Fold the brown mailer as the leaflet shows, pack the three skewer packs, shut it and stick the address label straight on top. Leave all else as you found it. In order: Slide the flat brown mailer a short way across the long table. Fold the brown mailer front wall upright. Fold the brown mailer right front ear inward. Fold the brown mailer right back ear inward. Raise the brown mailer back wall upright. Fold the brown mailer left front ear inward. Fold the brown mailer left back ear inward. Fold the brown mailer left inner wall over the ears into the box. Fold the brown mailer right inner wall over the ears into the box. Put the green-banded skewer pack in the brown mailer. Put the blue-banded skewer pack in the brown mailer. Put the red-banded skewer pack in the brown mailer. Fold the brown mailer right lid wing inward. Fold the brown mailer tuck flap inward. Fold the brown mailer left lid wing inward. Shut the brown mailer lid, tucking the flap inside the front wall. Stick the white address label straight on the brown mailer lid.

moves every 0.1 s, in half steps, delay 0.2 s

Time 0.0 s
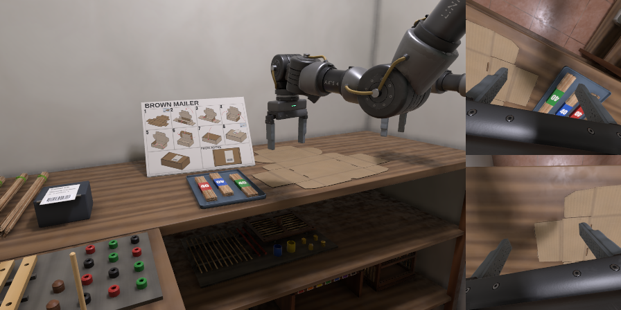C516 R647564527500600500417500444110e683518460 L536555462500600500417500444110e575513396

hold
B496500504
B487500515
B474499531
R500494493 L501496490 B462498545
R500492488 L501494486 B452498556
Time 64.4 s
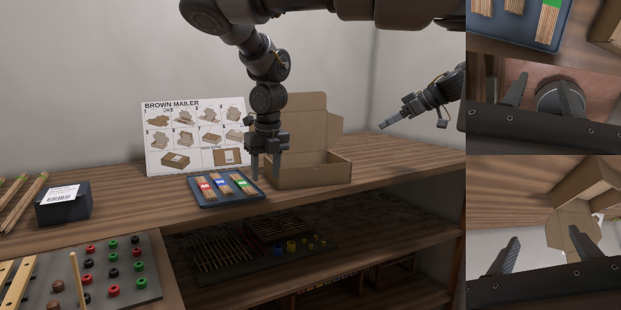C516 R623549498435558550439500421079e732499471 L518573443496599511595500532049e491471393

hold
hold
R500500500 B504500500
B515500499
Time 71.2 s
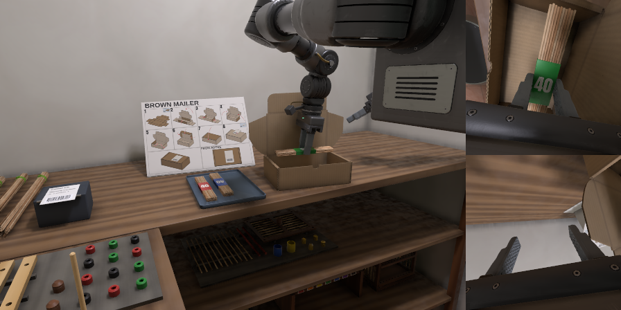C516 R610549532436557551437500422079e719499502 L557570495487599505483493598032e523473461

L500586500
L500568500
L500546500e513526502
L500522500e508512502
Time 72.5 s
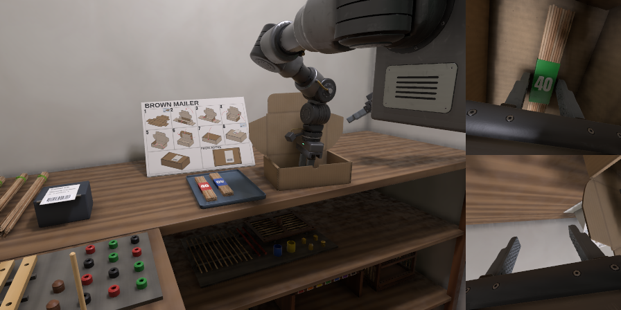C516 R610549532436557551437500422079e719499502 L557591495487599504483494598043e526488462

L468402493498512501500
L436434489498534501500e441434474
L406470485497556502500e424452465
L388496482497568502500e409470455
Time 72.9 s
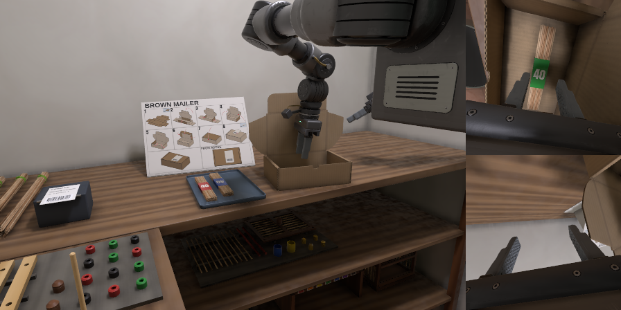C516 R610549532436557551437500422079e719499502 L551570494487599506493493600043e517471459

L387506480497568502507e409482451
L387508480497566502500e414486448
L389506479497566502500e409496439
L389508479498566501500e408510433
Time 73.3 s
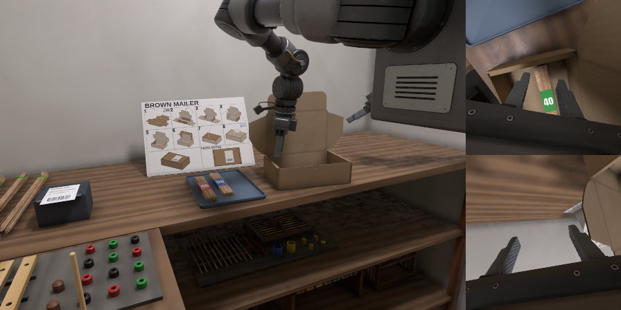C516 R610549532436557551437500422079e719499502 L528570490489599509538496592045e500466450

L387508480498566501500e410518427
L387510480497566502500e423522431
L387508480497566502500e429526430
L399508482497562502500e443520438
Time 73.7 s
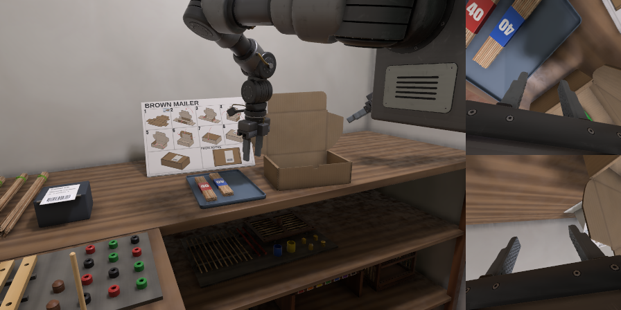C516 R610549532436557551437500422079e719499502 L509571487492599511571498570050e486468439

L412504484498552501500e460506451
L437504488498538501500
L461502492501524502500
L483500498501512502500
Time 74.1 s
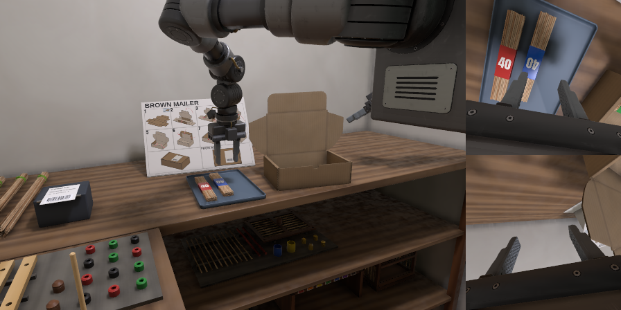C516 R610549532436558551437500422079e719499502 L489573483496599511593499537050e475471427

L493500500
hold
hold
L500534500500500500496
L498568501
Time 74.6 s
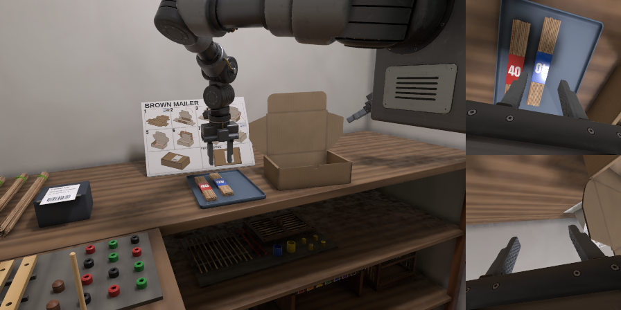C516 R610549532436557551437500422079e719499502 L486573482496599512595500530050e473471424

L498582501
L499572503e504562507
L500554500e502550503
L501534497e501534502
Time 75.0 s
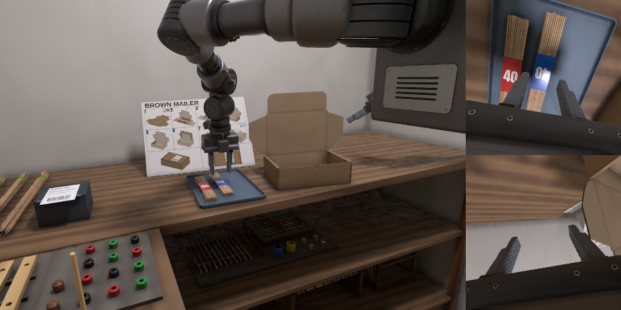C516 R610549532436558551437500422079e719499502 L485585483496599511595500530046e474481427

L500516500
hold
hold
L500500500
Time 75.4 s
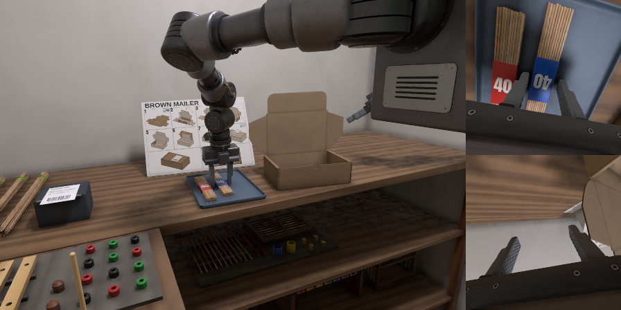C516 R610549532436557551437500422079e719499502 L485591483496599512595500530046e474486427

L500500500500500500480
hold
hold
hold
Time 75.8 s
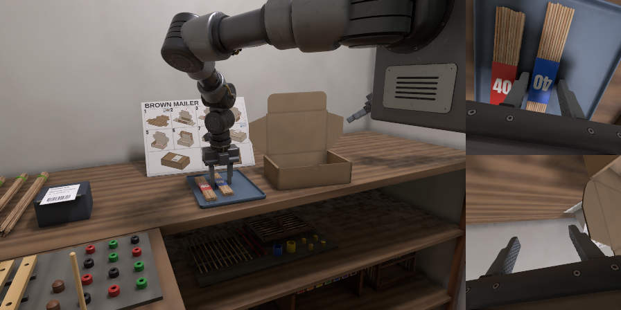C516 R610549532436557551437500422079e719499502 L485592483496599512595500530037e474486427

hold
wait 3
L500456500
L502414499500498500500
L513396499500488500500
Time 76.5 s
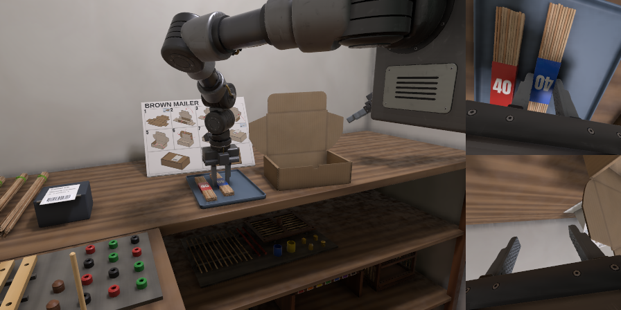C516 R610549532436557551437500422079e719499502 L485591483496599512595500530032e474486427

L530414496498474501500
L540442498498452501500
L543466498500434500500e516482521
L547482498499422498500
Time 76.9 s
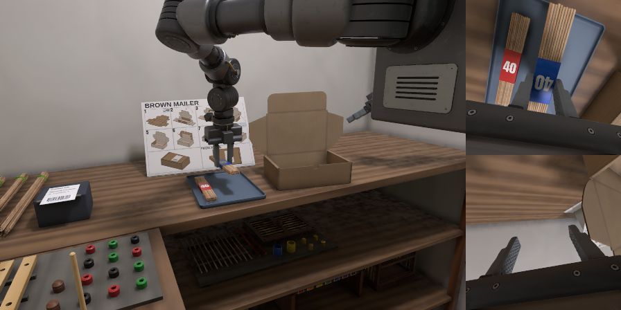C516 R610549532436557551437500422079e719499502 L490572482494599511589500546032e473475426

L554488497499420498500
L558492497500418500500
L562492496500420500500
L572494497500430500500e547492549
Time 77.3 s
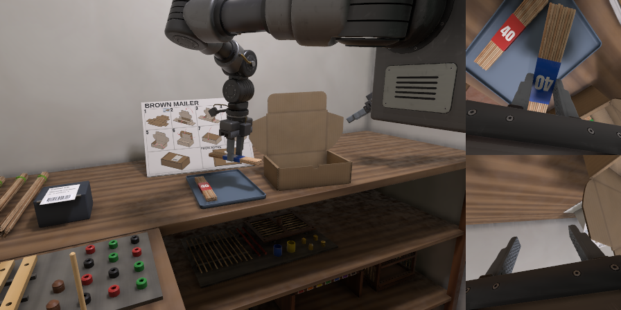C516 R610549532436557551437500422079e719499502 L500569482490599507552500585032e478475432

L582496499498442501500e557480555
L597498500498458501500e566472559
L608500502500468500500e573482559
L613500504500476500500e577484557
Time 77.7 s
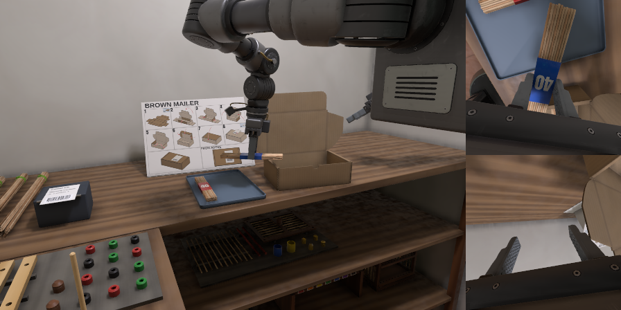C516 R610549532436558551437500422079e719499502 L514569482488599502516500599032e485473439

L612502502500476500500e579488553
L612502502499476498500e585494550
L610502503500478500500e584502546
L601502504500480500500e585492539
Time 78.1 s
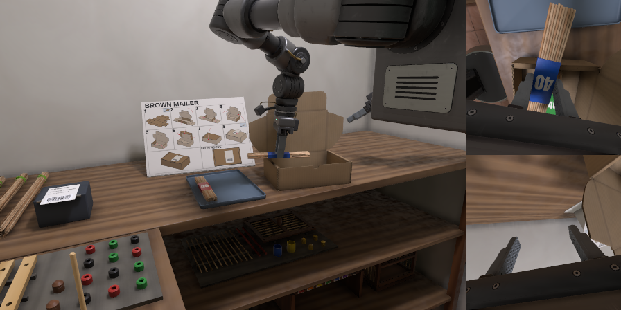C516 R610549532436557551437500422079e719499502 L539569482487599499496500600032e505470453

L590502504500482500500e578488531
L564500502500488500500
L541500499501492497500
L518500499
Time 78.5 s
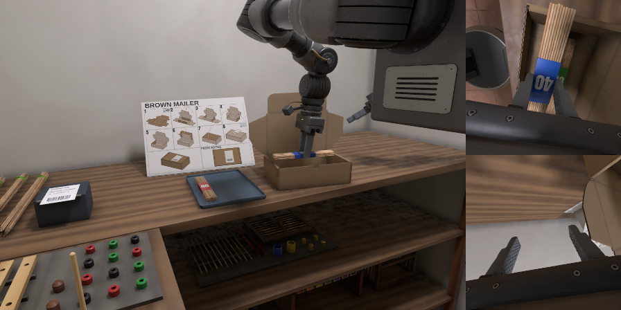C516 R610549532436557551437500422079e719499502 L555569483487599498485500599032e517469459

hold
L500500500500500500500
hold
hold
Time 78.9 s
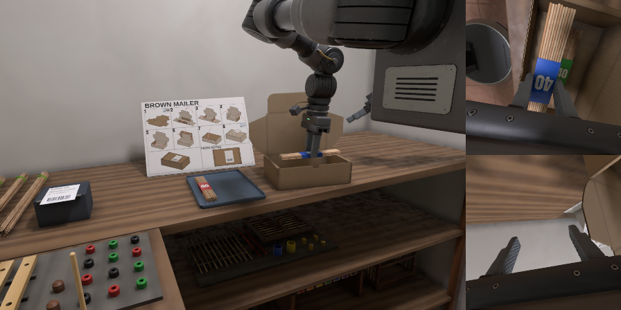C516 R610549532436557551437500422079e719499502 L559569483489599498482500598032e521469460

hold
L500534500
L500570500
L500594500
